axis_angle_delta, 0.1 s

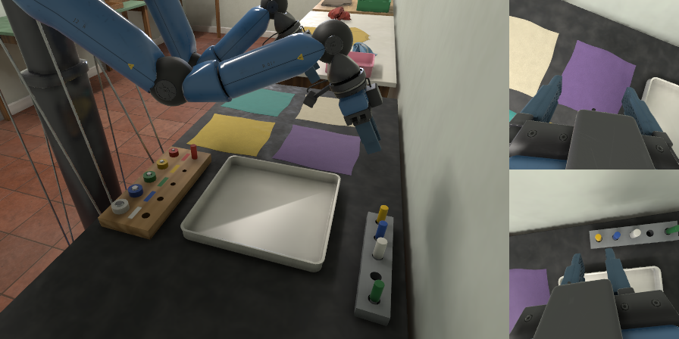R 757 -61 237, 50 2 -87, 4 -100 0, 34. L 570 291 250, 57 10 -82, 17 -98 0, 92. Base. Camera 711 -716 594, -25 78 -58, 95 31 0

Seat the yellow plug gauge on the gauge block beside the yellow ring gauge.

right position: 1.9 -0.4 0.6; rotation: 0.10 -0.29 -0.95 1.6
left position: 0.0 0.0 0.0
base: 0.0 0.0 0.0
